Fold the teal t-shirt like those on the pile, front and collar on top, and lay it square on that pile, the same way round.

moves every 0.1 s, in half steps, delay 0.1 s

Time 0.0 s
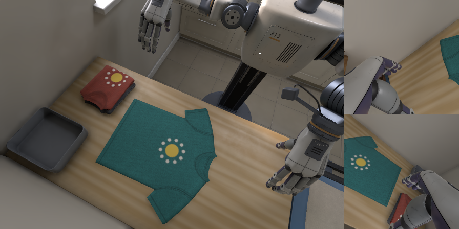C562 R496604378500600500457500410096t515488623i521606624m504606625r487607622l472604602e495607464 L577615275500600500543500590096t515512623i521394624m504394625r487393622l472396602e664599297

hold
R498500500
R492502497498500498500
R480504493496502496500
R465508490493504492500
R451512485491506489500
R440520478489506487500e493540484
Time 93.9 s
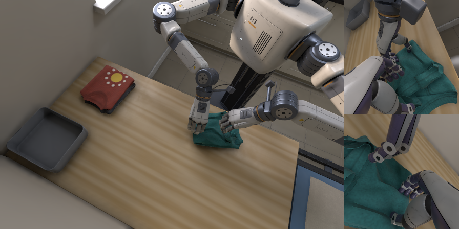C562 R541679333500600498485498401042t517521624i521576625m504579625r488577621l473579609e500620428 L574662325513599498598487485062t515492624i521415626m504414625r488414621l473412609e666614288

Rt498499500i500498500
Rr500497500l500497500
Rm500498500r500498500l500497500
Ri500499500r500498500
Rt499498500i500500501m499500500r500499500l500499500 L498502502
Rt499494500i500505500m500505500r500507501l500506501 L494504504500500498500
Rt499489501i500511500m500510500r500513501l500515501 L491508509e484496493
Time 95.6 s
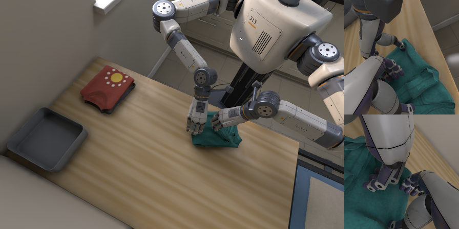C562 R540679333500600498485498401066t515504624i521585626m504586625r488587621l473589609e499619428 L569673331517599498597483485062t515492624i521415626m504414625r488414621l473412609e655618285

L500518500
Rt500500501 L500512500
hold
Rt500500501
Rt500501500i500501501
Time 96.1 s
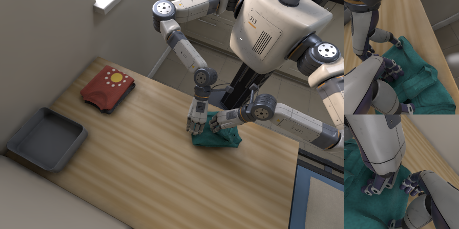C562 R540679333500600498485498401066t515506625i521587625m504586625r488587621l473589609e499619428 L569676331517599498597483485062t515492624i521415626m504414625r488414621l473412609e655619285

Rt500501500i500497501m500499500r500493500l500493500
Rt500508500i500493501m500497500
R498502500t501515499i500490499m500496499
R494504500t501515499i500491499m500496500 L500504500
R488504501t501510499i500493499m500495500r500495500l500496500 L502504500
R484504501t500504499i500495500m500493500r500492500l500493500
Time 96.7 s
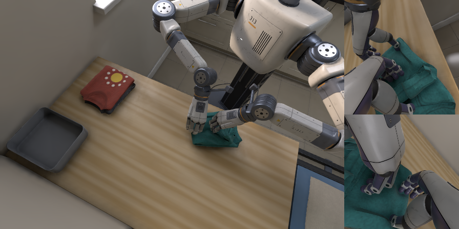C562 R540679333500600498485498401046t516519624i521577625m504582625r488580622l473581609e499619428 L569676331517599497597483485062t515492624i521415626m504415625r488414621l473412609e655619286

R480502503t499501500i500496500m500494500r500492500l500492500 L502502498i500499500
R476502504t499499500m500495500r500493500l500494500
R474502504l500495500
R474502504i500499500m500498500r500497500
R474502504r500498500l500497500
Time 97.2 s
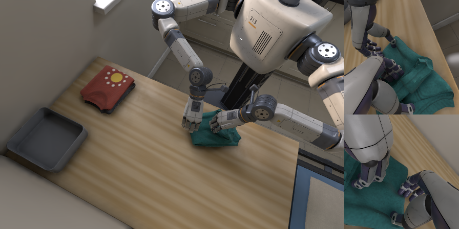C562 R535679334500600498485498401038t517520624i521572625m504575625r488570622l473572609e498618431 L569677331516599497598483485063t515492624i521414626m504414625r488414621l473412609e656619286

R474502502t498498500m500499500r500498500 Li500501500
R472502502m500499500 L500502498
R472502504
R476502504
R478502503 L500500498i500502500
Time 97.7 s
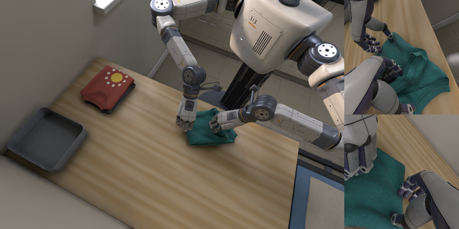C562 R528679335500600498485498401038t518519624i521572625m504573625r488567622l473569609e497618435 L569677331516599497598483485063t515492624i521414626m504414625r488414621l473412609e656619286

R482502503 Lm501501501
R486502501
R492502501
Li500501499
hold
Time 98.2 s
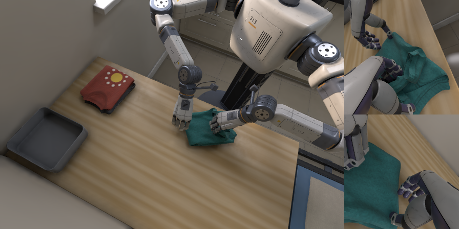C562 R525679335500600498485498401039t518519624i521572625m504573625r488567622l473569609e496618436 L569677330516599497598483485062t515492624i521415625m505414626r488414621l473412609e656619286

hold
Li500499500m499502499
Li500499501
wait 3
R498496498
R498490498t497504500i500497500m500499500
R500482498t498511499i500494500m500497500
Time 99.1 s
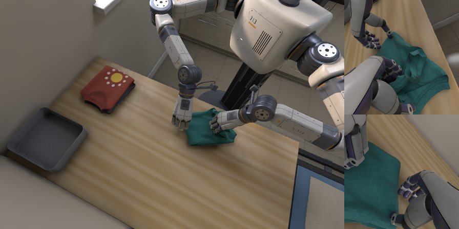C562 R525679335500600498485498401039t517518624i521571625m504573625r488567622l473569609e496617436 L569677330517599497597483485062t515492624i521415626m504415625r488414621l473412609e656619286

R504476496t500518497i500490499m500495499r500499500l500499500 Li500499500
R508476493500496500500t501518496i500490498m500493499r500498500l500497500e501480492
R512484493502492500500t499500502i500497501m500496501r500495500l500495500 Lm500500501
R517488491502490500500t499496502i500500501m500497501r500495500l500494500
R523490488500490500500t499495503i500500502m500497501r500495500l500494500 Lm501499501
